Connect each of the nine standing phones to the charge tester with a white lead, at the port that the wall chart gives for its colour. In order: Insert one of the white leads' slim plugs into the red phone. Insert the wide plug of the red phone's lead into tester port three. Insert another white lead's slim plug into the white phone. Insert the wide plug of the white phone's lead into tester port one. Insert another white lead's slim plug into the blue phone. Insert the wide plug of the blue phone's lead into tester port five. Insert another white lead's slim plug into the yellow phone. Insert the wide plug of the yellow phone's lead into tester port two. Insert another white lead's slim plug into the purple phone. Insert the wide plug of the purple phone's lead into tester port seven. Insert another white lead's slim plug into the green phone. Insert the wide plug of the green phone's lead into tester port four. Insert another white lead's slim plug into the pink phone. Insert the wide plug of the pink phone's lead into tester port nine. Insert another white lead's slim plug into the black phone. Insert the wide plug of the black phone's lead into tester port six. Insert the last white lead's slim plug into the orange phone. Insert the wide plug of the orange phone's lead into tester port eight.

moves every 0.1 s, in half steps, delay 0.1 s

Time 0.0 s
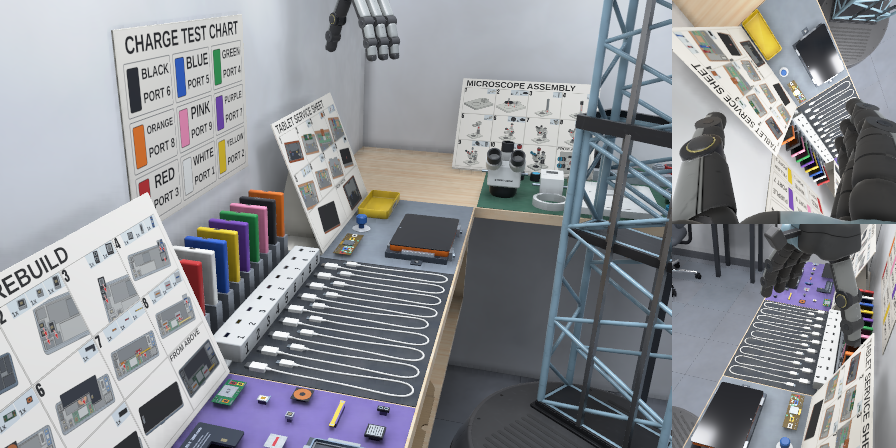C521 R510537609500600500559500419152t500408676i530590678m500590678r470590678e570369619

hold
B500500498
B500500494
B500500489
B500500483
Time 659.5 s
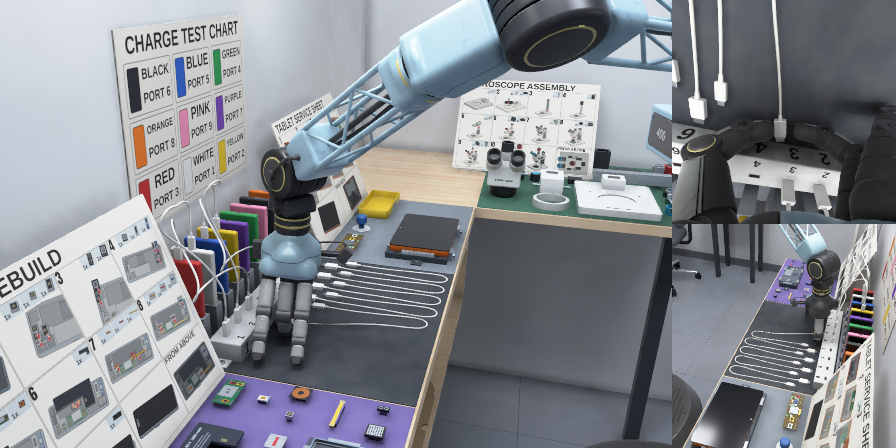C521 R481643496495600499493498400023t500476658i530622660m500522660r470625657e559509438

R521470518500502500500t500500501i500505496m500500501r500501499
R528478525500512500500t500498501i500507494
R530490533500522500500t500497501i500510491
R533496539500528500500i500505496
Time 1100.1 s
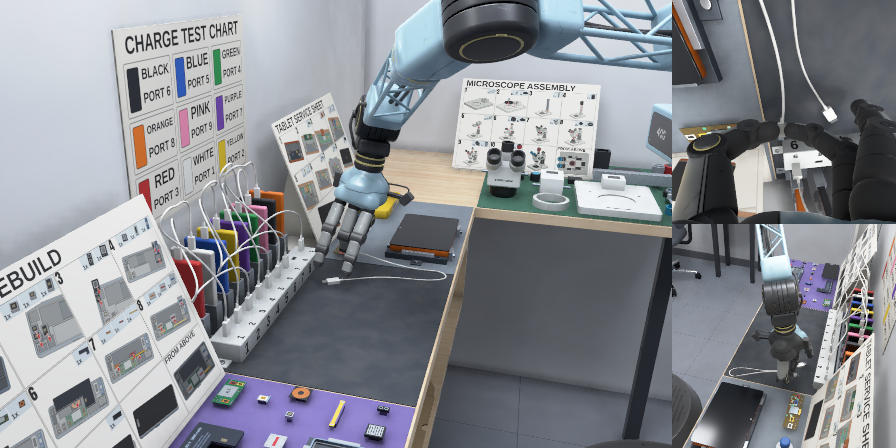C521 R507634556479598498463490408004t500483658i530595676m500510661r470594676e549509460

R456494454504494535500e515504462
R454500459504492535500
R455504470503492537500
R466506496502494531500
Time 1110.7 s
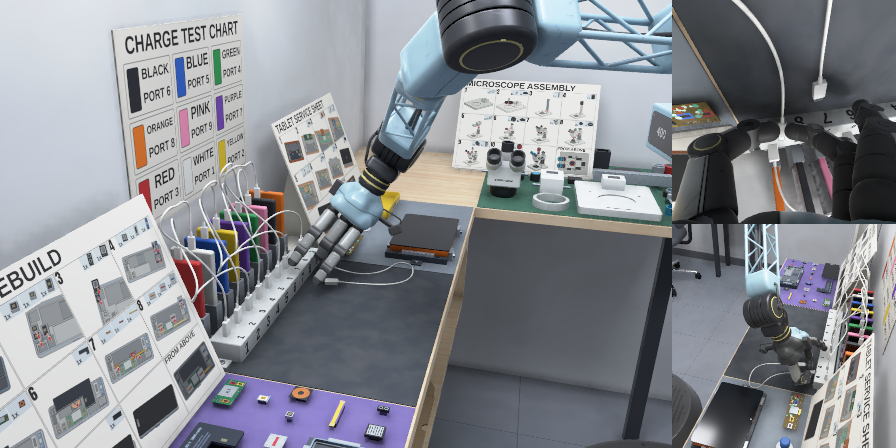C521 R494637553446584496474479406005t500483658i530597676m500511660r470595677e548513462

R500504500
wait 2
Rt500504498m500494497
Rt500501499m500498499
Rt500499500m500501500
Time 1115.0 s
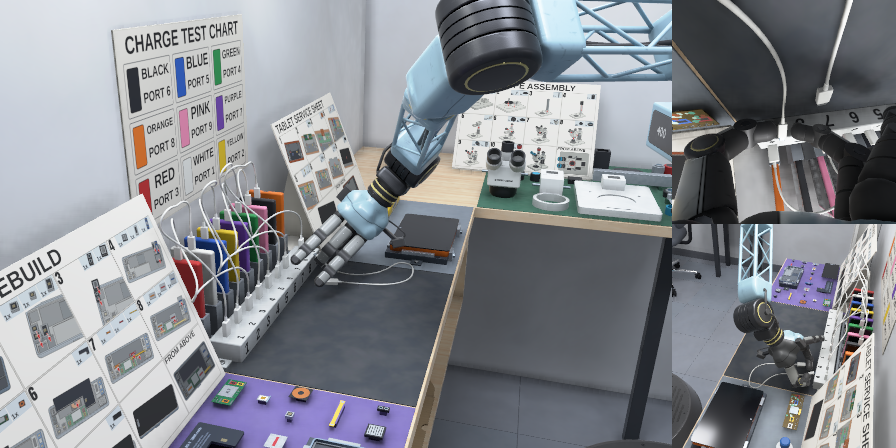C521 R494639553437578500476480405015t500480658i530624657m500518660r470625657e548520458

Rt500503500m500495500
Rt500504500m500495500
Rt500504500m500495500
Rt500504500m500495500
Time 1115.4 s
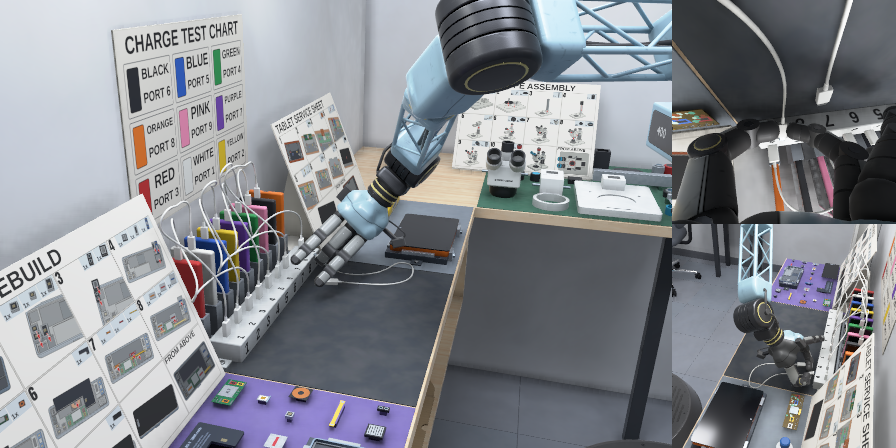C521 R494639553437578500476480405006t500483658i530624657m500512660r470625657e548520458

Rt500500499m500498499
Rt500502497i500496504m500495496r500497502
Rt500503497i500493506m500493495r500493506
Rt500504497i500493506r500493506
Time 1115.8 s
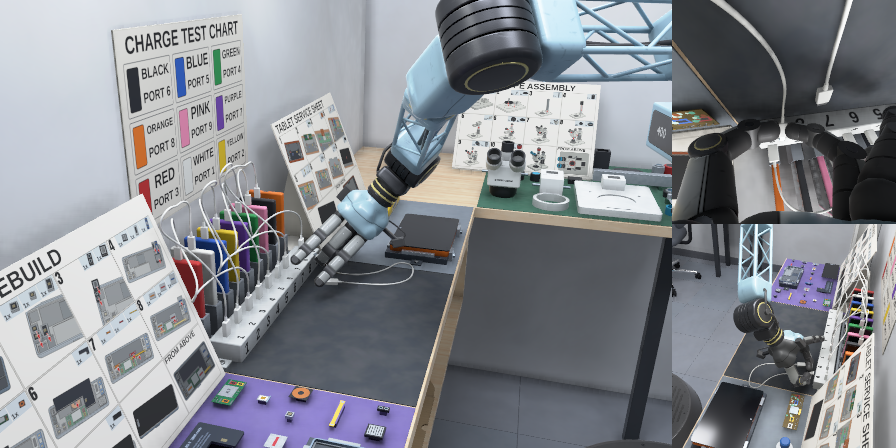C521 R494639553437578500476480405005t500483658i530623658m500511660r470623659e548520458

Rt500506497i500492506m500492496r500492506
Ri500492506r500492506
Ri500492506r500492506
Ri500492505r500492505
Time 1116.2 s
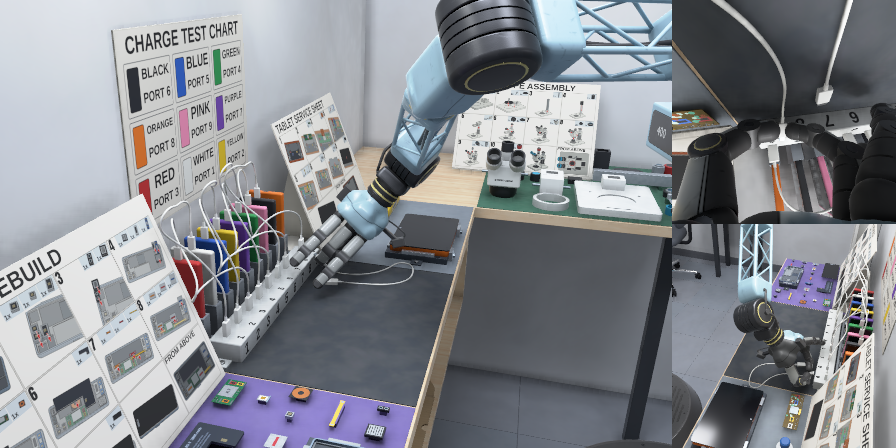C521 R494639553437578500476480405005t500483658i530614666m500511660r470613666e548520458

Ri500492505r500492505
Ri500492505r500492505
R500498500i500492505r500492505
R500498500498500497500
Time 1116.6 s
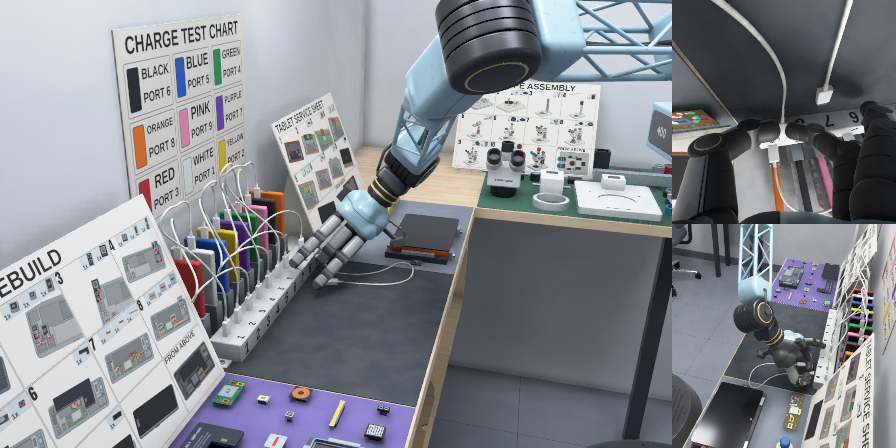C521 R494639553437578500476480405005t500483658i530604672m500511660r470604672e548520458

R500496500494500490500
R502494499492500482500
R508492498492500477500
R512494498493502483500
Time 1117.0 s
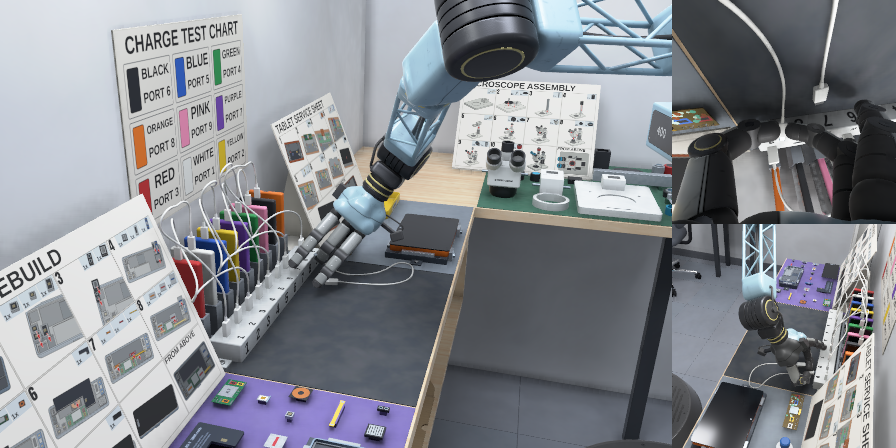C521 R494638552444583497474478406005t500483658i530600675m500511660r470599675e548516460

R516500496
R517504493
R517506490501498497500
R513504495
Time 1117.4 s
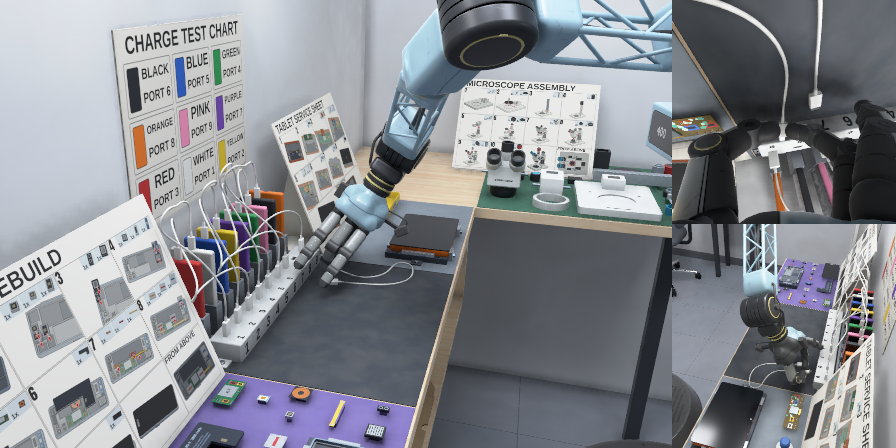C521 R498638551449586495472478407005t500483658i530600675m500511661r470599675e548512462

R506502499500500500500
R498496501
R490492503
R483492507
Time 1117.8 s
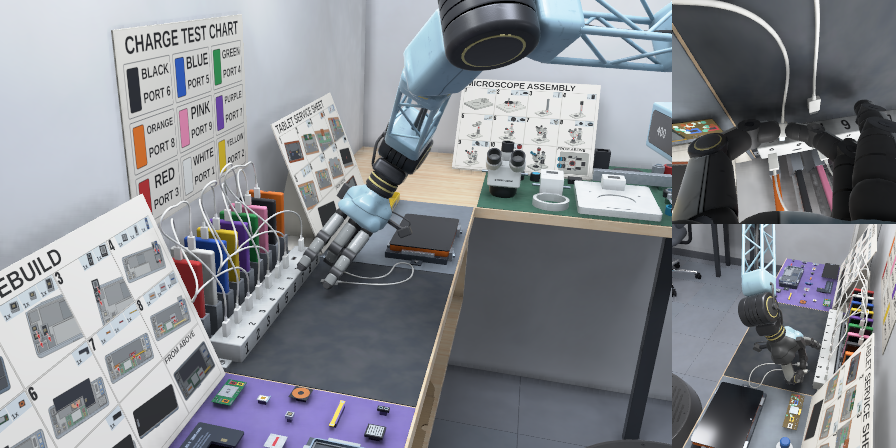C521 R499638550449586495472478406005t500483658i530600675m500511661r470599675e548512461

R482492508e499502503
R483494507
R485496506
R488498507
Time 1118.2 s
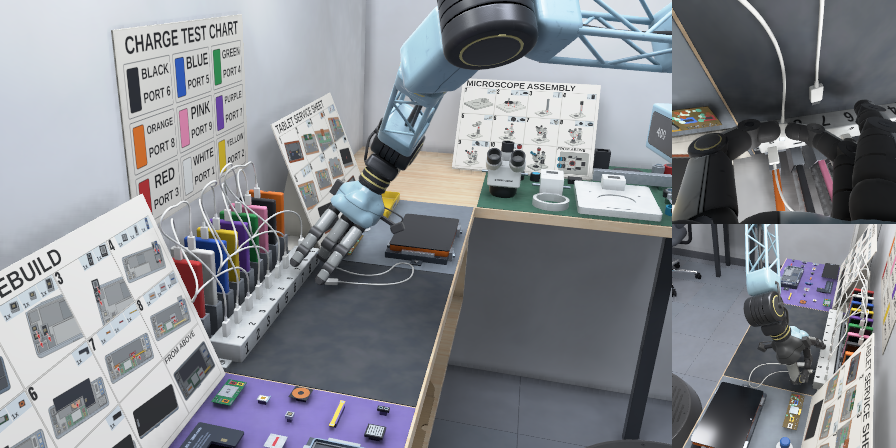C521 R495637552449586495472478406005t500483658i530600675m500511661r470599675e548512462

R493500504
R497500502
R498500501
hold
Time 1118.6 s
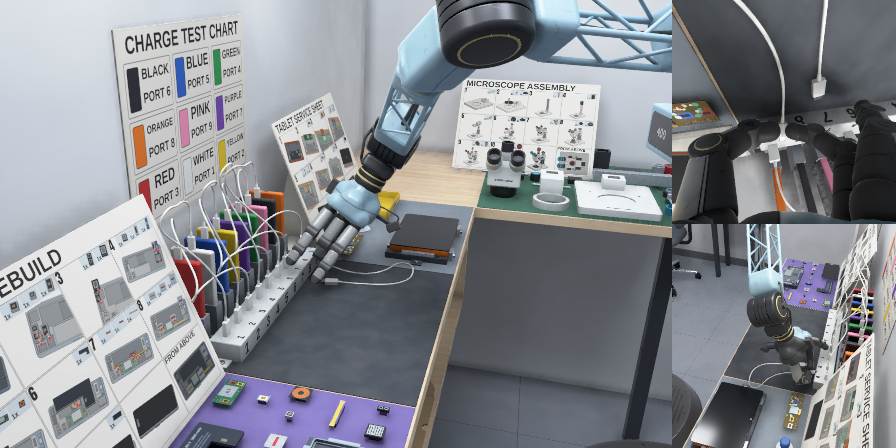C521 R493637553449586495472478406005t500483658i530600675m500511661r470599675e547512463

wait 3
R500502500
Ri500499500m500491495r500500499
R500502500
hold
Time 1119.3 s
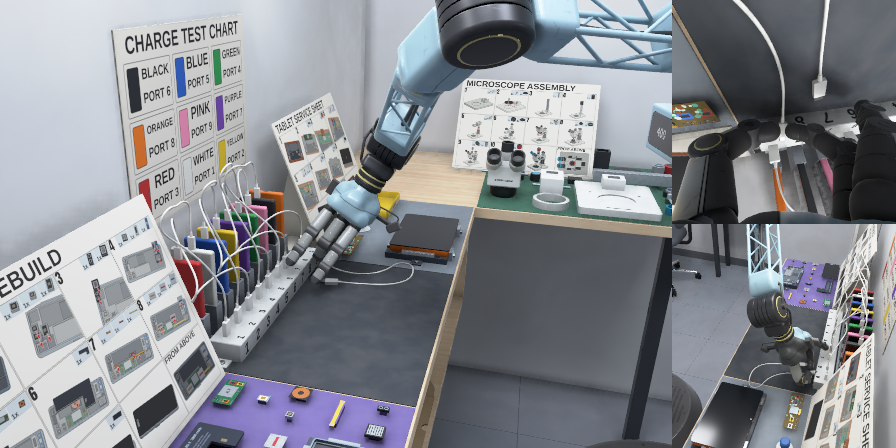C521 R493637553449586495472478406005t500483658i530599675m500511660r470599675e547512463

Rt500505498i500498501r500496501
hold
Rt500504498i500498501m500493496r500497501
Rt500501499i500500499m500498499r500502499
Rt500499500i500502499m500501500r500504499
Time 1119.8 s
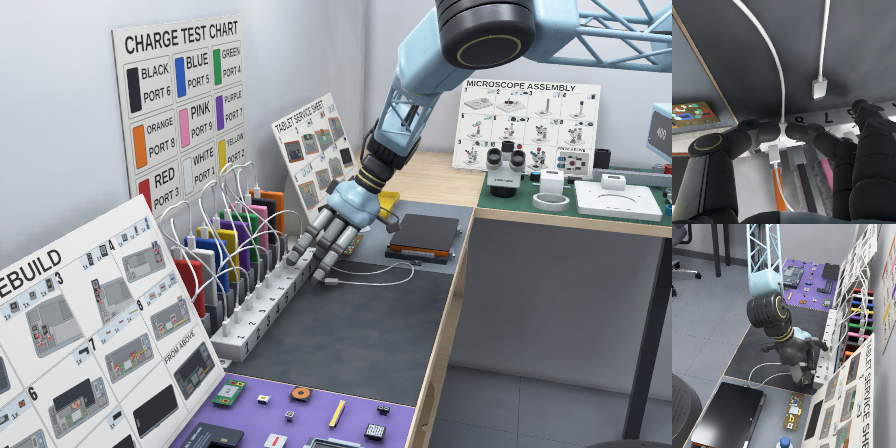C521 R493637553449586495472478406005t500483658i530597676m500511660r470595676e547512463

Ri500502499
Rt500498500m500502500
Rt500497500i500506497m500504500r500506497
Rt500494500i500515491m500507500r500515491
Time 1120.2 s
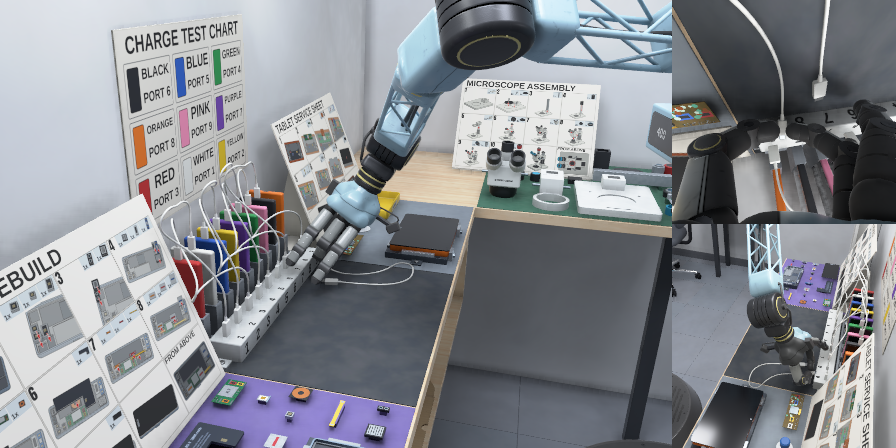C521 R493637553449586495472478406007t500482658i530599675m500513661r470599674e547512463

Rt500492500i500516490m500509500r500516490
Rt500495500i500516489r500516489
Ri500513490r500512490
Ri500510492r500509493
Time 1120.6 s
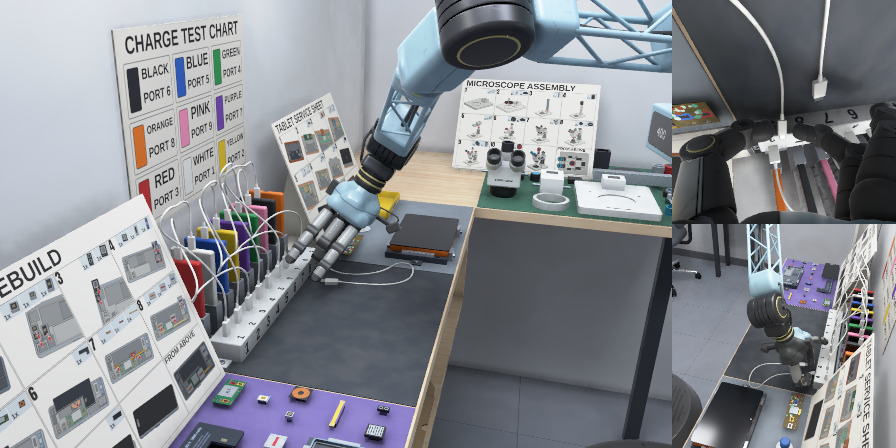C521 R493637553449586495472478406022t500476658i530616664m500521661r470617663e547512463

hold
Rr500503498
hold
Ri500501499
R505492502
R512482500
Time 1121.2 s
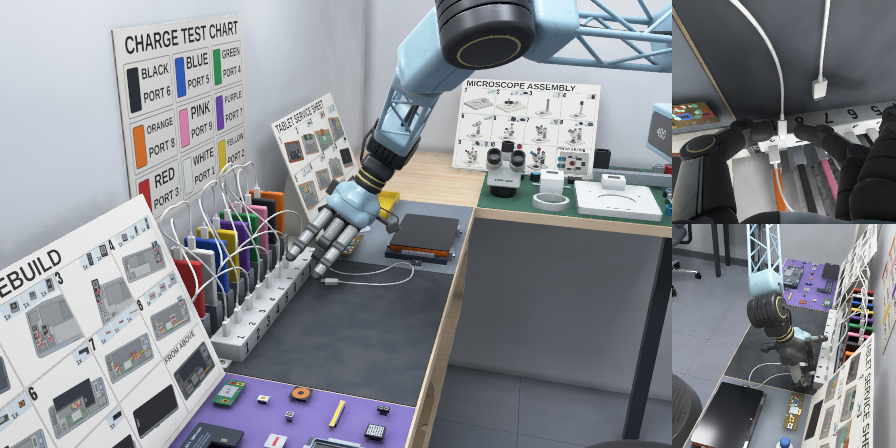C521 R493637553449586495472478406023t500475658i530624657m500522661r470624658e547512463

R519468501
R522464502
R514476501
R505492502
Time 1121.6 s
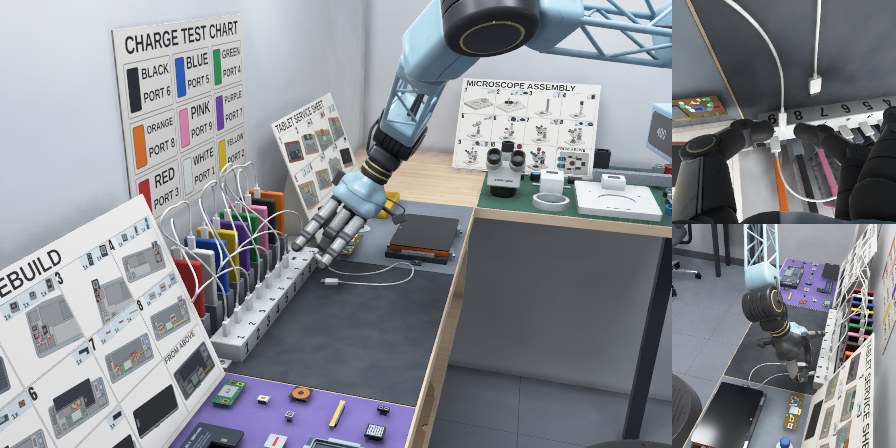C521 R497632553449586495472478406024t500475658i530625657m500522661r470624657e548507462

hold
hold
hold
R496510498501500506500
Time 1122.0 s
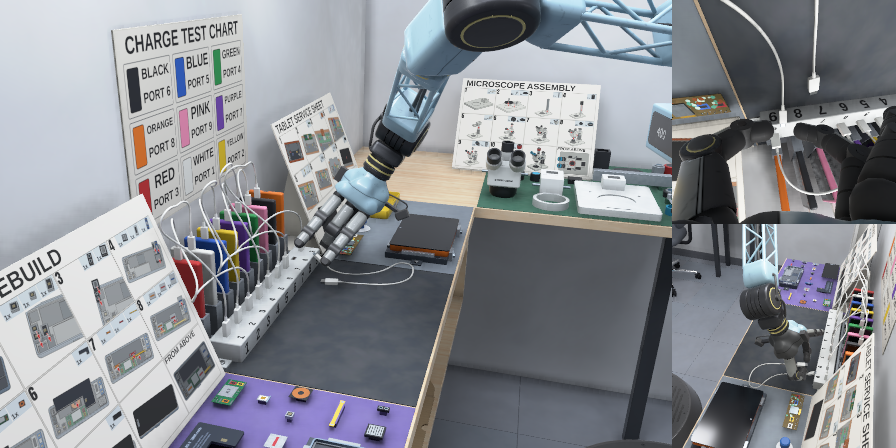C521 R497631553449586495472478406024t500475658i530625657m500522661r470624657e548507462

R494520497503500514500
R494526497505502518500e499542487
R494526497507502517500
R492524498
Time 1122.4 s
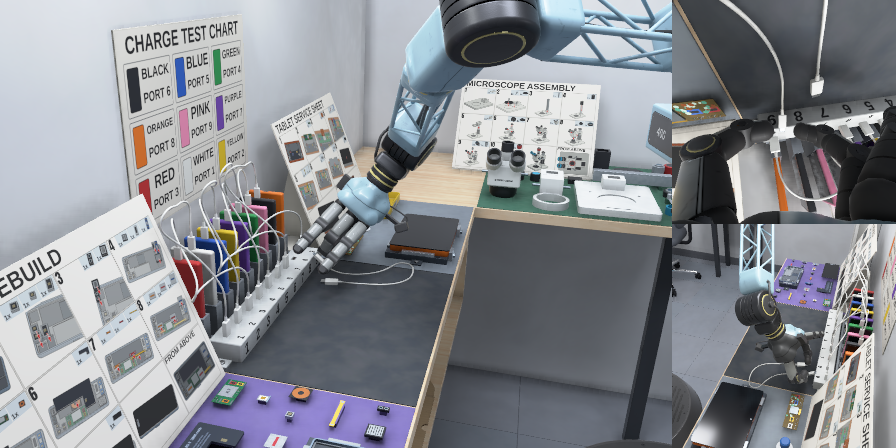C521 R496635553441581498474478406024t500475658i530625657m500522661r470624657e548511461

R489518501503500505500
R490514503
R494510501
hold
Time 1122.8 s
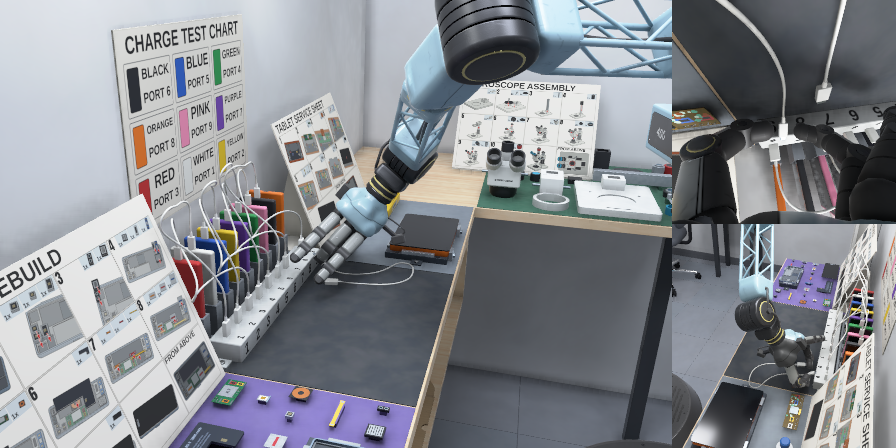C521 R494638553439579499474479406024t500475658i530625657m500522661r470624657e548517460

hold
hold
Rt500504500m500496500
Rt500505500m500494500
Rt500505500
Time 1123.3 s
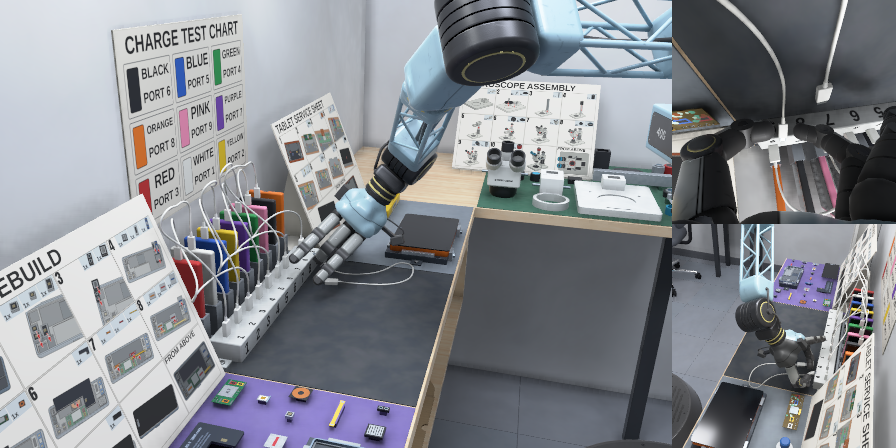C521 R493639553439579499474479406021t500477658i530625657m500521661r470624657e548517460

Rt500504500m500494500
Rt500503500m500494500
Rt500503500m500494500
Rt500504499m500494499
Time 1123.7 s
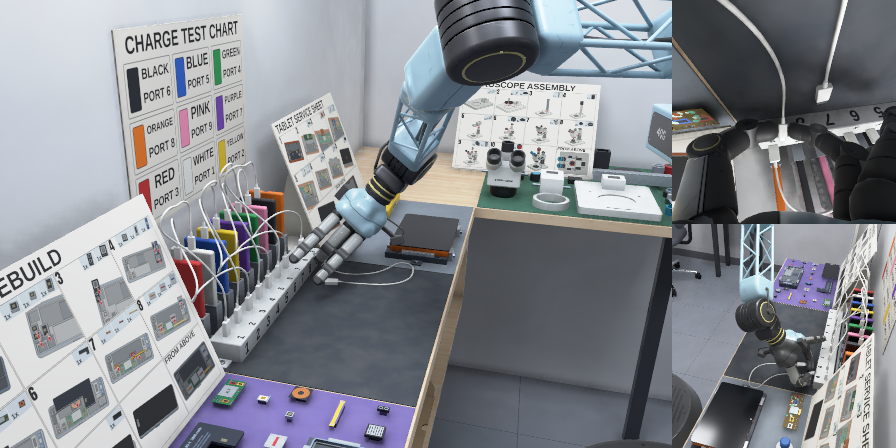C521 R493639553439579499474479406009t500481658i530625657m500513661r470624657e548517460

Rt500504499m500494499
Rt500500499m500499499
Rt500501498i500498502m500496497r500499500
Rt500503497i500493506m500493495r500496504
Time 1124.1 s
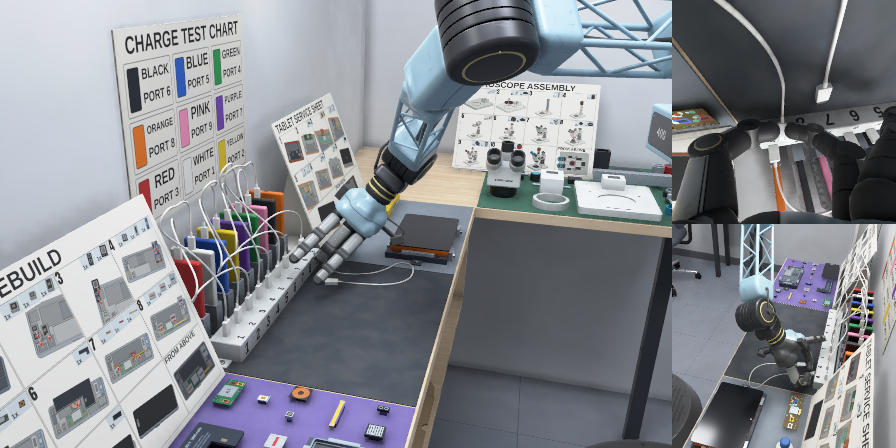C521 R493639553439579499474479406005t500483658i530625657m500511661r470624657e548517460

Rt500504498r500493506
Rt500505498i500492506m500492496r500492506
Ri500492506r500492506
Ri500492506r500492506
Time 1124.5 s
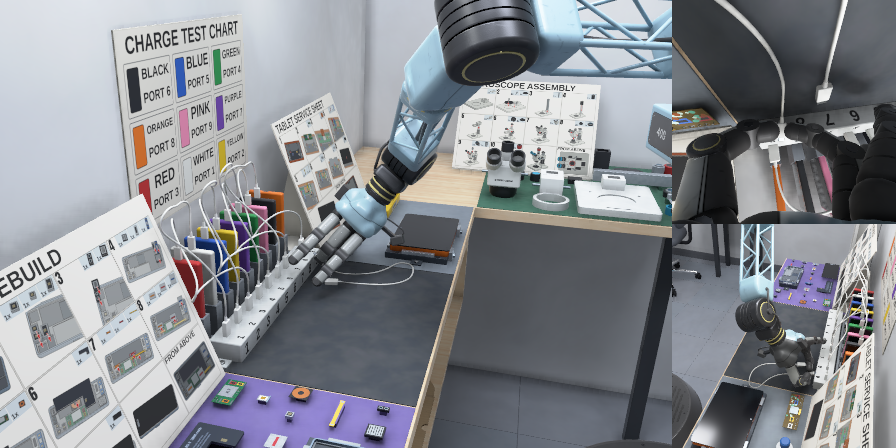C521 R493639553439579499474479406005t500482658i530617663m500510660r470616664e548517460

Ri500492505r500492505
Ri500492505r500492505
Ri500492505r500492505
Ri500492505r500492505
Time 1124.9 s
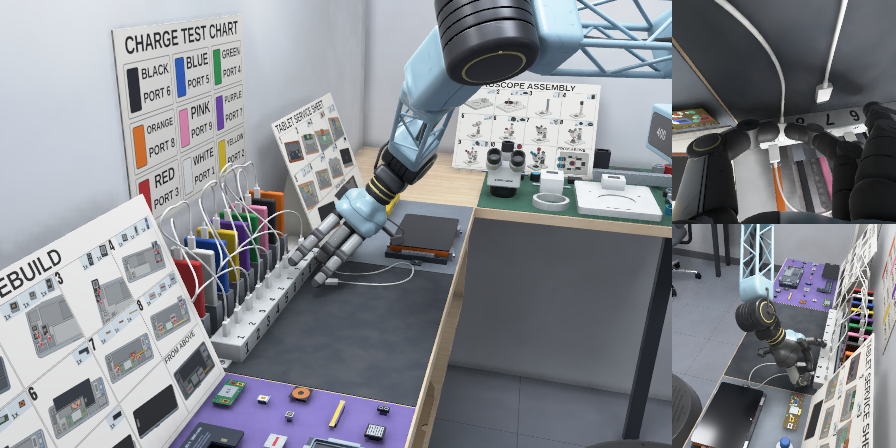C521 R493639553439579499474479406005t500482658i530607670m500510660r470607670e548517460

Ri500492505r500492505
R500496500497500495500
R500492500495496487500
R499488498494494481500
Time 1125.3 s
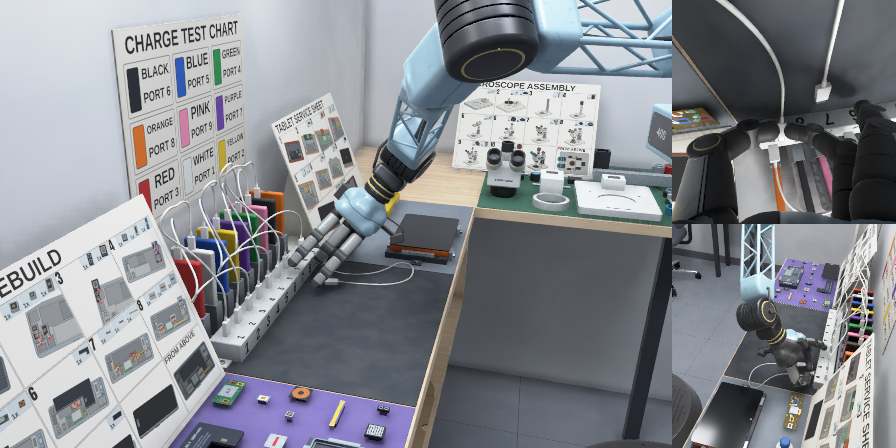C521 R493638553441580498474479406005t500482658i530599675m500510660r470599675e548516460

R500484491492494477500
R499484482495496482500
R496488477497498490500e507486484
R494494469
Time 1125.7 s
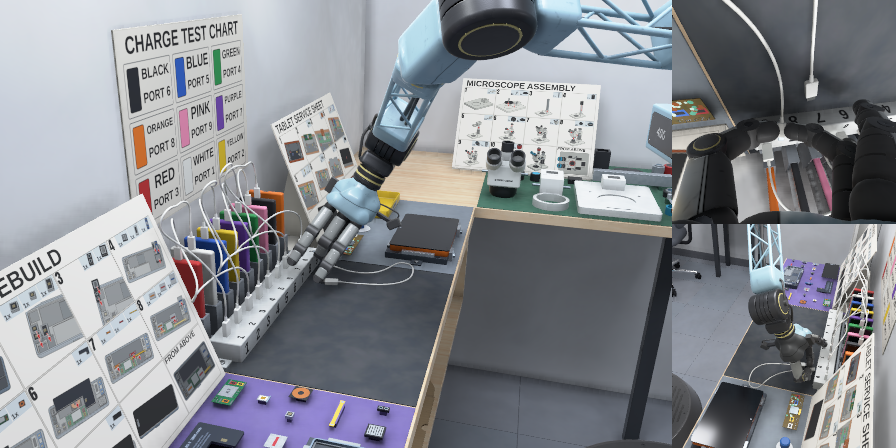C521 R494636550452587493475478406005t500482658i530598675m500510660r470598675e548509463

R492496465
R493496467
R494494469
R493496467
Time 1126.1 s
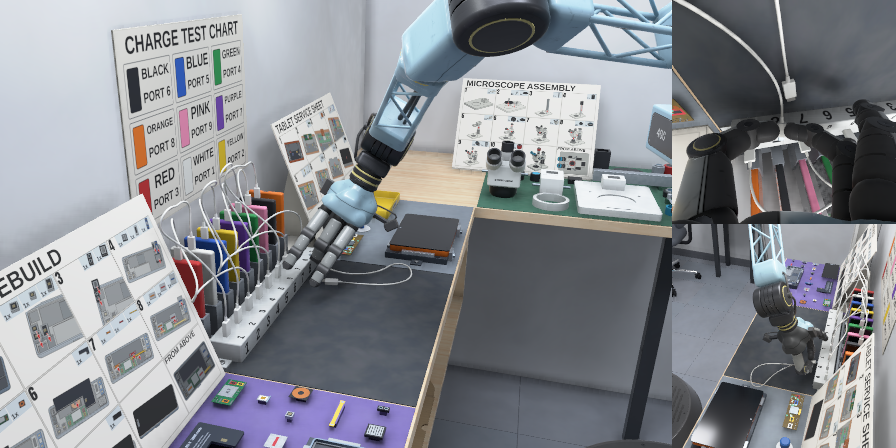C521 R492634543452588492475478406005t500482658i530598675m500510660r470598675e550507458

R493496467
R493496472
R493498476
R497502490
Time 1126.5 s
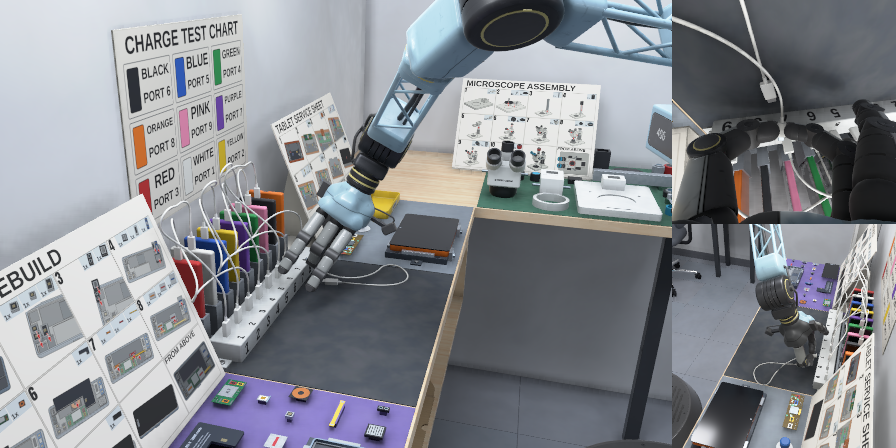C521 R490634536452588492475478406005t500482658i530598675m500510660r470598675e552505454

R500502509e497510502
R504502523
R503504530
R503504526
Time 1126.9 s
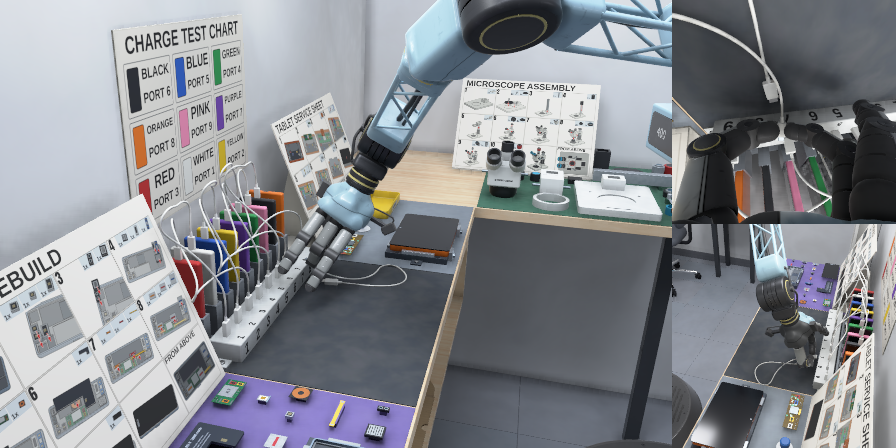C521 R490634539453588492475478406005t500482658i530598675m500510660r470598675e552506454

hold
R501500502
hold
hold
hold
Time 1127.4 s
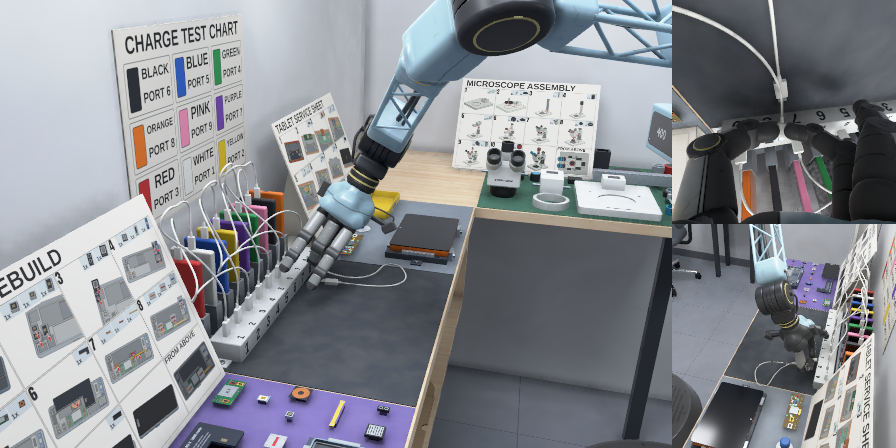C521 R491635541452588492475478406005t500482658i530598675m500510660r470598675e550507456

R497504495
R495508491
R496510493
R498510497
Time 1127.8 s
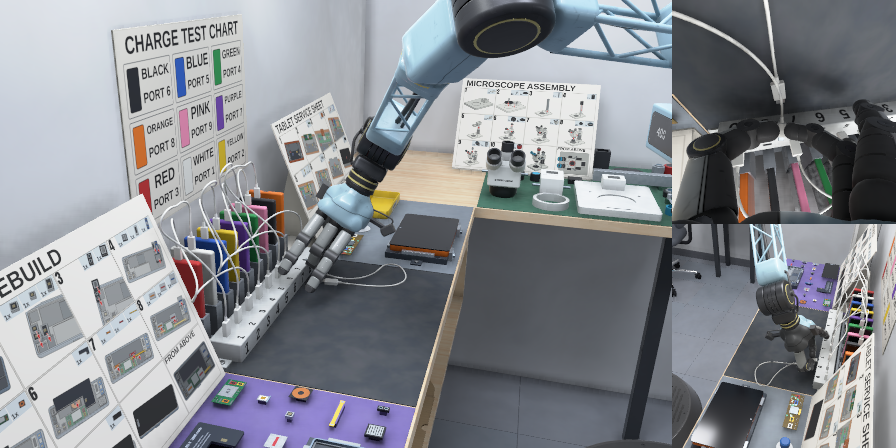C521 R490636540453588492475478406005t500482658i530598675m500510660r470598675e550508456

R497508499
R498504501
R500502500
hold
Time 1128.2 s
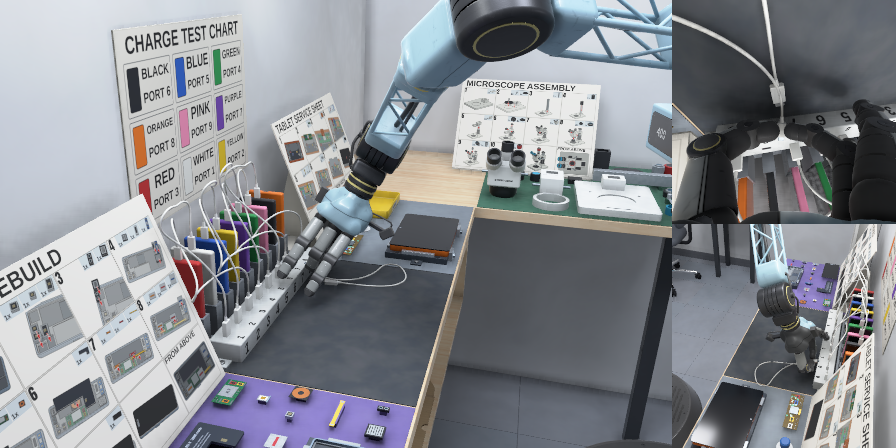C521 R490637540453588492475478406005t500482658i530598675m500510660r470598675e550509456

hold
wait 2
Rt500503498m500496498
Rt500500501m500499500
Rt500499500m500501500
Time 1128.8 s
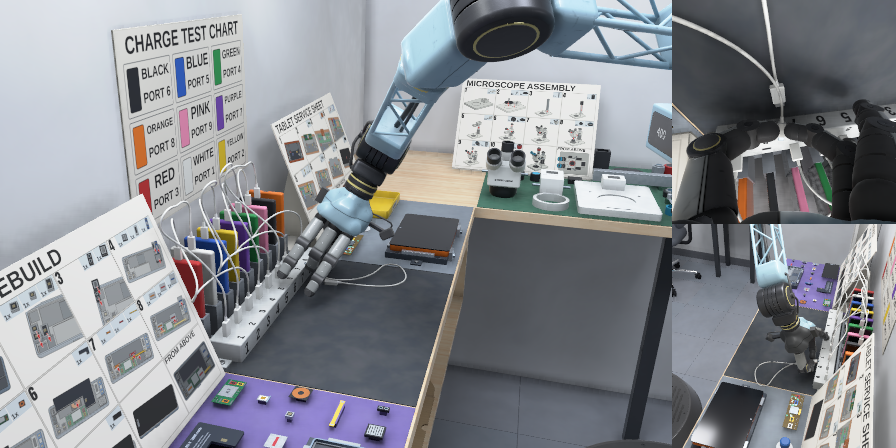C521 R490637540452588492475478406005t500482658i530598675m500510660r470598675e550509456

hold
Rt500498500m500502500
Rt500498500m500502500
Rt500495500i500502499m500506500r500502499
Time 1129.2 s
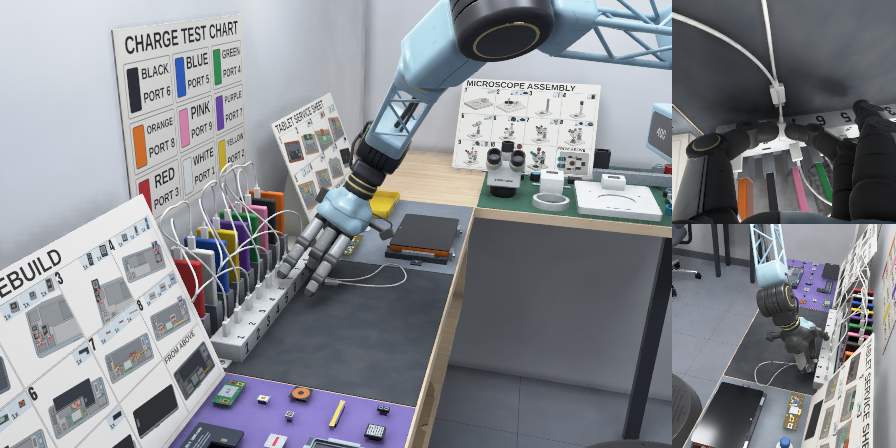C521 R490637540452588492475478406006t500481658i530598675m500511660r470598675e550509456

Rt500492500i500514492m500510500r500514492
Rt500494500i500520487r500515491
Rt500497500i500518488m500506500r500513491
Rt500500499i500514489r500507495
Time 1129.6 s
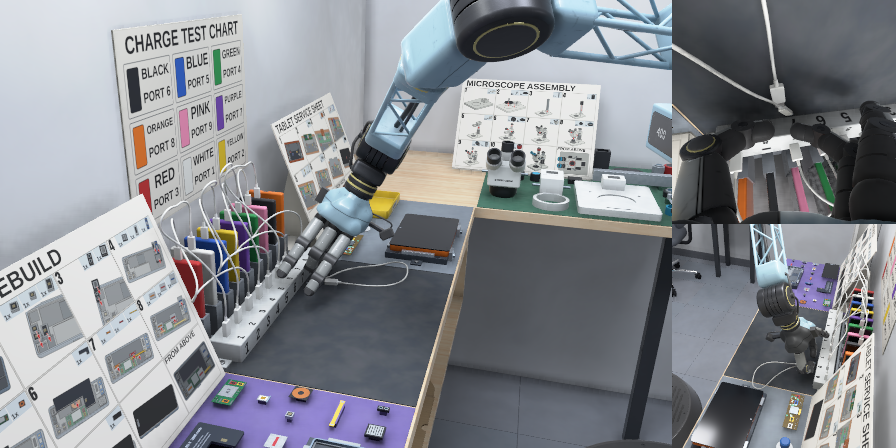C521 R490637540452588492475478406021t500475658i530609669m500519660r470609669e550509456

Rr500513489
Rt500501500i500505495
Ri500504496r500510492
Ri500505496r500508493
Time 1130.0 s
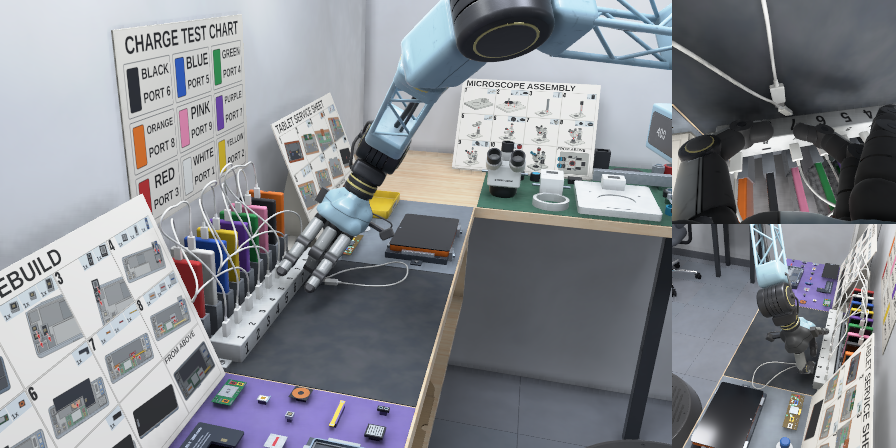C521 R490637540452588492475478406023t500475657i530621660m500522660r470618663e550509456

Rr500505496
R503496501
R505488502i500501499
R513474502
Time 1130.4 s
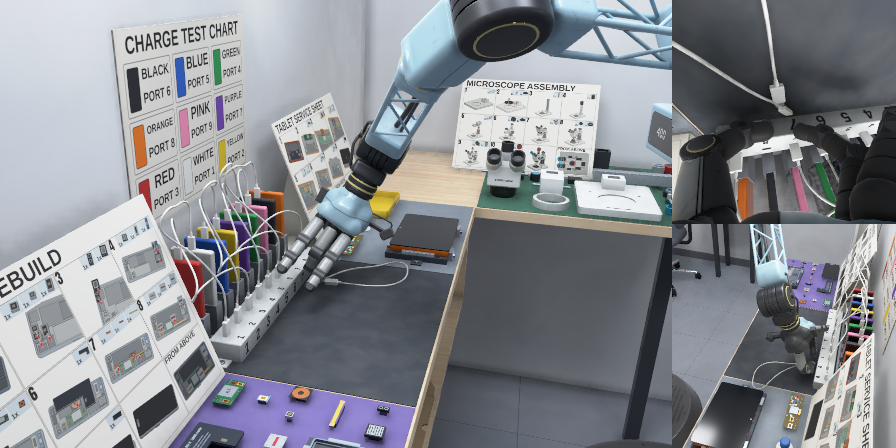C521 R490637540452588492475478406023t500475658i530625657m500522660r470624657e550509456

R520464503e508476491
R518468504
R508482502
R503496501
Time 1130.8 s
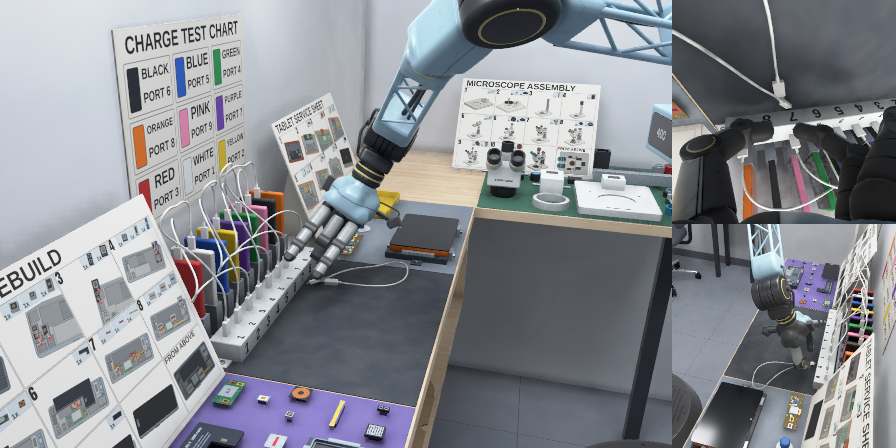C521 R493631540452587492475478406023t500475658i530625657m500522660r470625657e552504455

hold
hold
hold
R510496494503498489500t500499500m500501500
R524492489507494475500
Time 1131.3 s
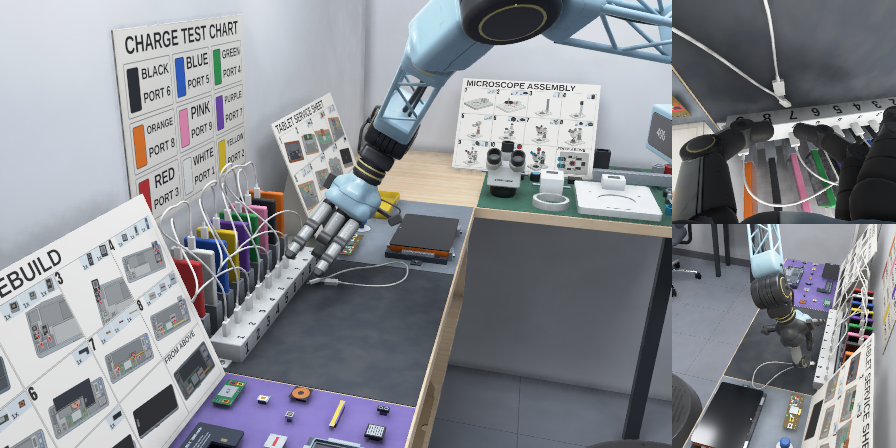C521 R494630540452588492475478406023t500475658i530625657m500522660r470625657e552504455

R525494488508492470500
R520502491508494470500
R514512492506494469500e503518485
R512520493507494468500
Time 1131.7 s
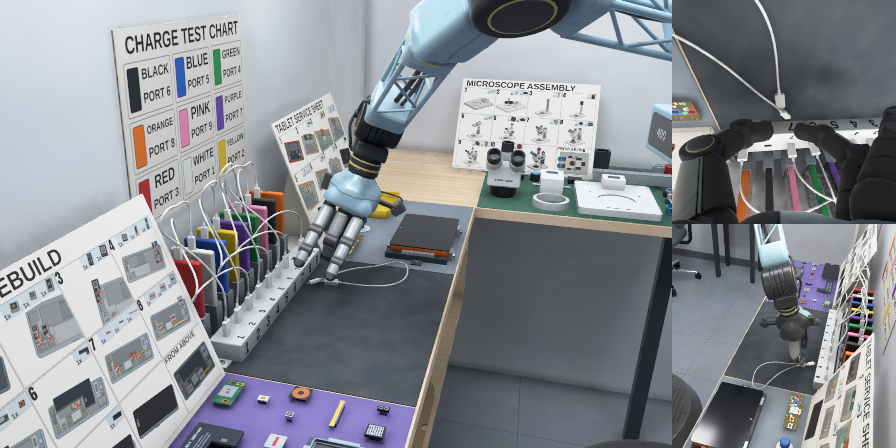C521 R499630538470595495476487404025t500475658i530625657m500522660r470625657e554501451

R505528497507492468500
R501532497507494471500
R502522499504496482500
hold
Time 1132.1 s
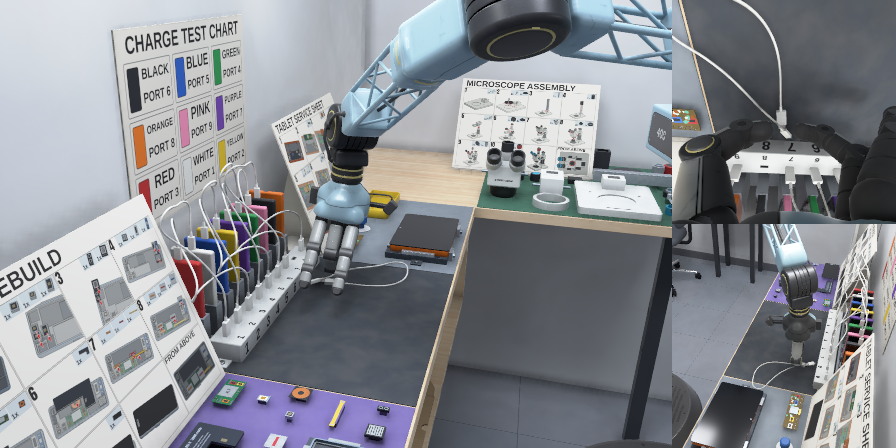C521 R501636537492600499479497402025t500475658i530625657m500523660r470625657e553510449

hold
hold
hold
R500516500
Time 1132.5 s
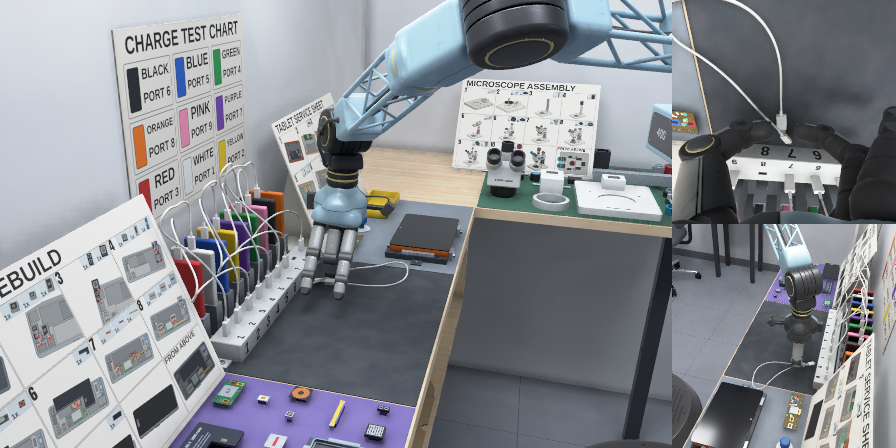C521 R501637537495600499480498402025t500475658i530625657m500523660r470625657e553511449

R499530498
R499532498
R499522498
R500512500
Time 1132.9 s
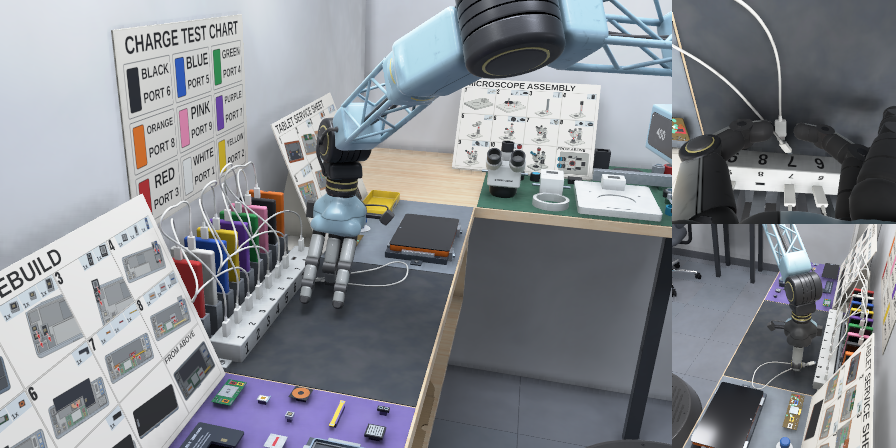C521 R501642537495600499480498402025t500475658i530625657m500523660r470625657e552514450

R500508500
R500504496
R501502490
R503500485
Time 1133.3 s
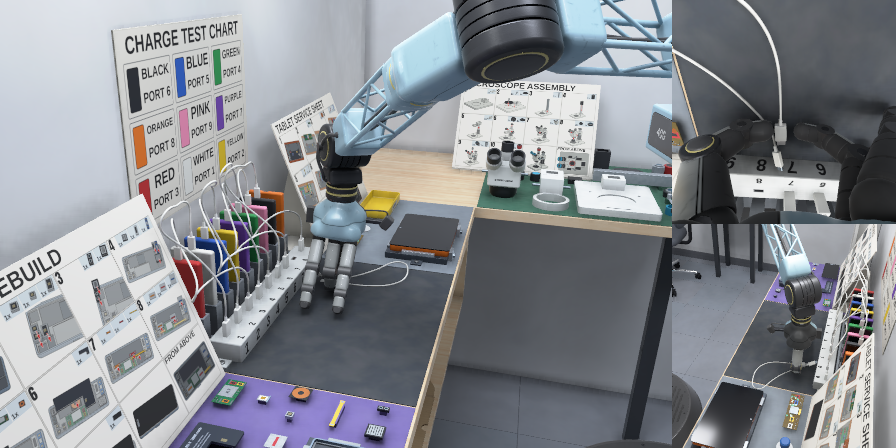C521 R501644536495600499480498402025t500475658i530625657m500523660r470625657e552515450

R504500482
R503500480t500501500
R502502478
R499502473
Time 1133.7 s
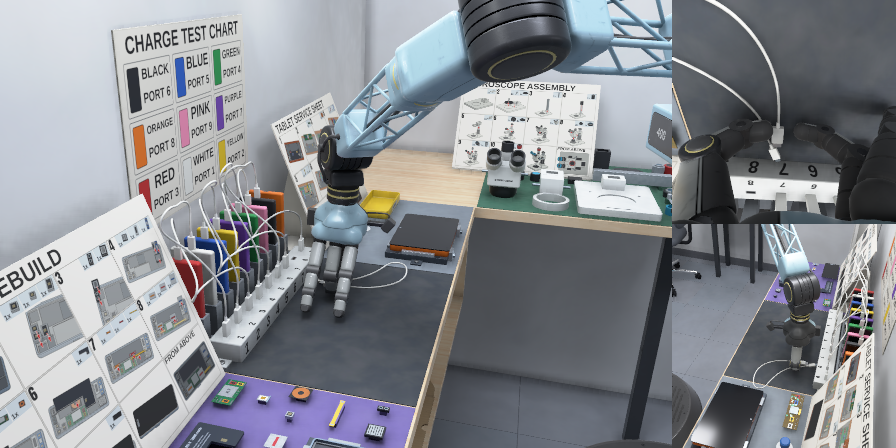C521 R501644533495600499480498402025t500474658i530625657m500523660r470625657e553514448

R495502471e511506478
R494502469
R492502470
R491502468
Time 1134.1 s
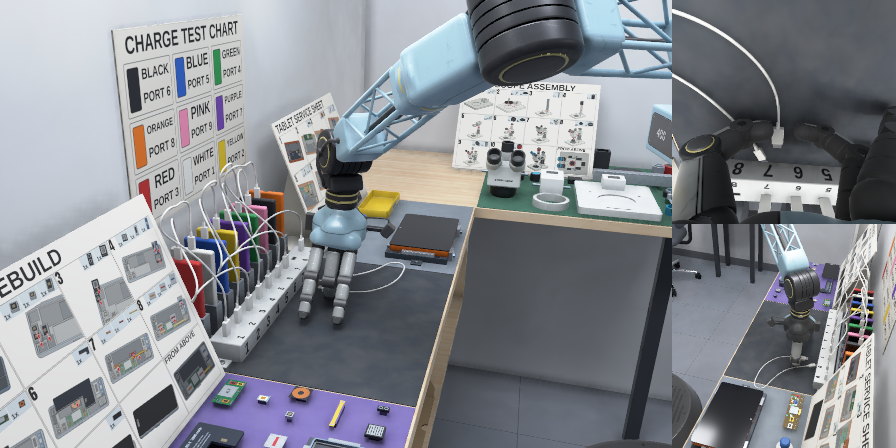C521 R501644527495600499480498402025t500475658i530625657m500523660r470625657e555515443

R491502468
R490500466
R490500471500498500500
R497492486
